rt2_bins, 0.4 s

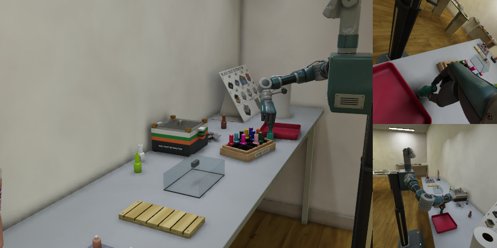R 366 -270 962, 0 0 -100, -37 93 0, 8, tips 15 29 125, 16 60 126, 7 44 74, -10 41 65, -22 39 59. Base. Camera 124 1592 1488, 34 -90 -27, -94 -35 -2

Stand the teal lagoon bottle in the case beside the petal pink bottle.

0 128 128 138 128 128 128 255 129 138 124 129 118 124 128 128 125 128 128 125 128 128 126 128 128 128
